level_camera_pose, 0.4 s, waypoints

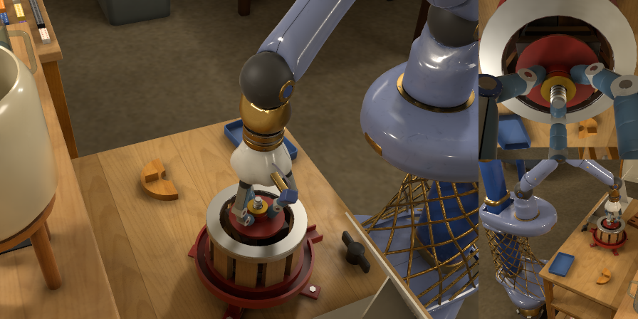R 48 671 614, 0 100 0, -99 0 12, 29, tips 0 -22 146, 19 11 146, -20 12 146. Base. Camera 843, 2 68 74, 100 -3 0
R512668404500600500401500512029t500500500i500500500m500500500 B500500500

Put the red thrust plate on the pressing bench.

R512663403500600501401500511014t500515493i481488489m516490491
